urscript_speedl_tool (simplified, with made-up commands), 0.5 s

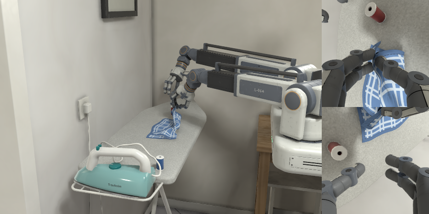R 46 443 1811, -39 81 -43, -46 -58 -67, 29, tips 0 -24 145, 12 23 147, -12 22 147. L 80 484 1710, -37 74 56, 79 57 -23, 0, tips 0 8 144, 12 -7 146, -12 -8 146. Camera 1451, 0 28 96, 100 0 0

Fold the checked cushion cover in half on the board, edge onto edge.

right: speedl(in_tool([-0.002, -0.002, -0.001, 0.00, 0.00, 0.01]), a=5)
right: rq_move(195)
right: set_thumb([0.000, 0.000, 0.000])
right: set_index([0.000, 0.000, 0.000])
right: set_middle([0.000, 0.000, 0.000])
left: speedl(in_tool([-0.007, -0.030, 0.055, 0.12, -0.29, 0.11]), a=5)
left: rq_move(255)
left: set_thumb([0.000, 0.000, 0.000])
left: set_index([0.000, 0.000, 0.000])
left: set_middle([0.000, 0.000, 0.000])
